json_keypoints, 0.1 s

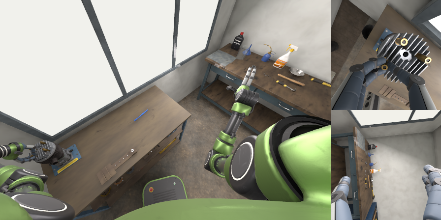R 548 -612 536, 77 -64 0, 0 0 100, 126, tips 0 -87 139, 12 86 140, -12 85 140. L 459 751 270, 3 6 -100, 86 -50 0, 0, tips 0 11 145, 12 -8 146, -12 -6 145. Base. Camera 104 -14 1029, 56 -12 -82, -22 -98 0
{"right": {"points": [455.5, -535.3, 535.8, 547.6, -612.4, 463.0, 547.6, -612.0, 609.1], "thumb": [0.0, -86.9, 138.9], "index": [11.5, 85.6, 139.6], "middle": [-11.5, 85.4, 139.9]}, "left": {"points": [455.8, 743.6, 389.3, 468.3, 745.9, 269.5, 450.7, 756.2, 269.6], "thumb": [0.0, 10.5, 144.6], "index": [11.5, -8.4, 146.0], "middle": [-11.5, -5.6, 145.4]}, "base": [0.0, 0.0, 0.000]}

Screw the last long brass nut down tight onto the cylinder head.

{"right": {"points": [455.4, -535.6, 536.0, 547.4, -612.5, 463.2, 547.4, -612.5, 608.8], "thumb": [0.0, -86.8, 139.0], "index": [11.5, 86.6, 138.8], "middle": [-11.5, 85.5, 139.3]}, "left": {"points": [449.7, 736.2, 390.2, 463.0, 742.2, 270.7, 454.1, 760.0, 272.3], "thumb": [0.0, -4.3, 137.6], "index": [11.5, 4.0, 141.1], "middle": [-11.5, 5.1, 140.6]}, "base": [-0.1, -0.1, 0.000]}
